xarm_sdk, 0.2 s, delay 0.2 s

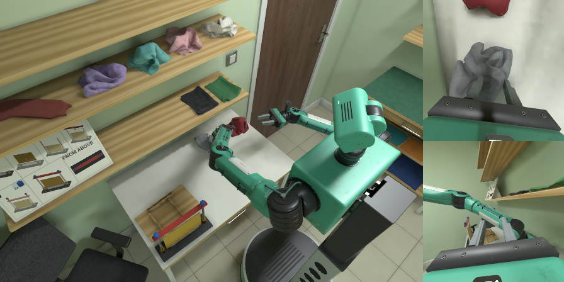R 544 -159 339, 31 94 18, 95 -31 -1, 36. L 750 -20 44, 37 -1 -93, -93 8 -37, 47. Base. Camera -85 673 1405, 50 -39 -77, -63 -78 -1
right.set_servo_cartesian([543.7, -159.0, 338.7, -2.8, -79.9, -105.3])
right.set_gripper_position(276)
left.set_servo_cartesian([750.2, -20.1, 44.3, -158.4, 1.1, -94.4])
left.set_gripper_position(362)
base.move(0.0, 0.0, 0.0)

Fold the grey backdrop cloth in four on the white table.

right.set_servo_cartesian([543.5, -158.8, 338.4, -2.5, -79.9, -105.7])
left.set_servo_cartesian([750.4, -20.8, 44.5, -158.5, 1.1, -94.4])
left.set_gripper_position(89)
